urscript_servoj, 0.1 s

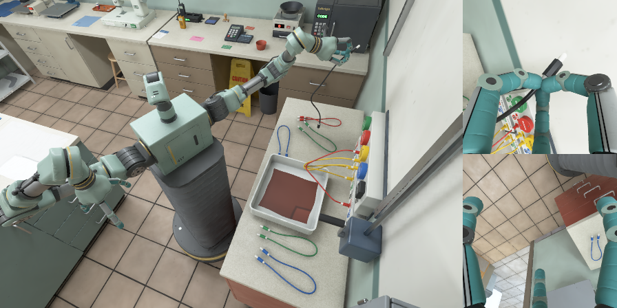R joints 165 69 -109 123 -108 160 117, 218 -344 441, 0 0 -100, 57 82 0, 142, tips 0 -82 147, 71 41 147, -71 41 147. L joints 116 88 -59 107 91 -136 -91, 340 704 544, 51 77 -39, 23 31 92, 2, tips 0 10 131, 8 0 135, -8 0 135. Torso joints 434. Base. Camera 768 -232 1132, -50 35 -79, 65 76 -8
servoj([2.8842, 1.2008, -1.9078, 2.1419, -1.8772, 2.7855, 2.0482]) # right
rq_move(0) # right
set_thumb([0.000, -0.082, 0.147]) # right
set_index([0.071, 0.041, 0.147]) # right
set_middle([-0.071, 0.041, 0.147]) # right
servoj([2.0237, 1.5375, -1.0381, 1.8627, 1.5962, -2.3694, -1.5847]) # left
rq_move(252) # left
set_thumb([0.000, 0.010, 0.131]) # left
set_index([0.008, 0.000, 0.135]) # left
set_middle([-0.008, 0.000, 0.135]) # left
set_torso([0.434])
set_base([0.000, 0.000, 0.0000])

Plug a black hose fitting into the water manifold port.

servoj([2.0239, 1.5372, -1.0379, 1.8624, 1.5969, -2.3703, -1.5842]) # left
rq_move(253) # left
set_thumb([0.000, 0.006, 0.128]) # left
set_index([-0.008, 0.005, 0.123]) # left
set_middle([0.009, 0.005, 0.123]) # left
set_base([0.000, 0.000, -0.0001])
